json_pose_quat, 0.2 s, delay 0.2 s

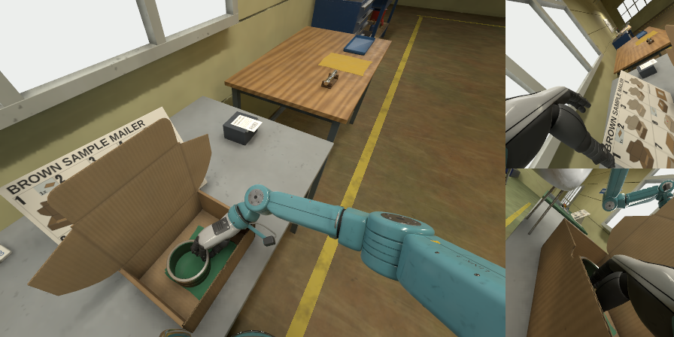R 339 124 866, -13 32 -94, -37 86 34, 5, tips 16 35 125, 22 54 126, 5 56 126. L 369 496 1192, 29 -4 -96, -96 -2 -29, 93, tips 15 7 124, 21 -101 125, 4 -100 125. Base. Head 0 48. Camera 116 0 1466, 67 0 -74, 0 -100 0
{"right": {"position": [0.339, 0.124, 0.866], "rotation": [0.034, 0.196, -0.965, -0.171], "gripper": 0.005, "thumb": [0.016, 0.035, 0.125], "index": [0.022, 0.054, 0.126], "middle": [0.005, 0.056, 0.126]}, "left": {"position": [0.369, 0.496, 1.192], "rotation": [0.086, -0.704, 0.694, -0.119], "gripper": 0.093, "thumb": [0.015, 0.007, 0.124], "index": [0.021, -0.101, 0.125], "middle": [0.004, -0.100, 0.125]}, "base": [0.000, 0.000, 0.000], "head": [0.001, 0.840]}

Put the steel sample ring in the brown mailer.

{"right": {"position": [0.339, 0.124, 0.881], "gripper": 0.032, "thumb": [0.015, 0.023, 0.124], "index": [0.021, 0.072, 0.125], "middle": [0.005, 0.071, 0.125]}, "left": {"position": [0.365, 0.561, 1.111], "rotation": [0.065, -0.809, 0.578, -0.088], "gripper": 0.094, "thumb": [0.015, 0.008, 0.125], "middle": [0.004, -0.101, 0.125]}}
